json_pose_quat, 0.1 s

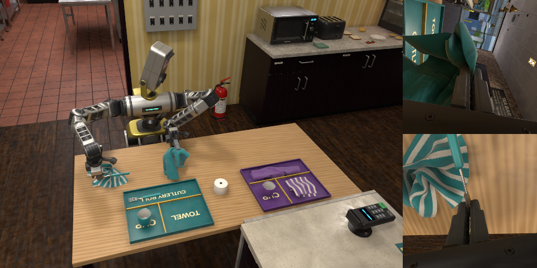R 509 -333 100, -22 0 -97, 97 0 -22, 4. L 457 74 152, 100 0 -3, 3 0 100, 3. Base. Camera 1707 -229 1178, -77 26 -58, 29 95 4
{"right": {"position": [0.509, -0.333, 0.100], "rotation": [0.081, -0.704, -0.701, 0.078], "gripper": 0.004}, "left": {"position": [0.457, 0.074, 0.152], "rotation": [0.491, 0.507, 0.508, 0.493], "gripper": 0.003}, "base": [0.000, 0.000, 0.000]}

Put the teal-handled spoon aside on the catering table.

{"right": {"position": [0.520, -0.357, 0.078], "rotation": [0.098, -0.702, -0.699, 0.095], "gripper": 0.002}, "left": {"rotation": [0.491, 0.508, 0.508, 0.493], "gripper": 0.004}}
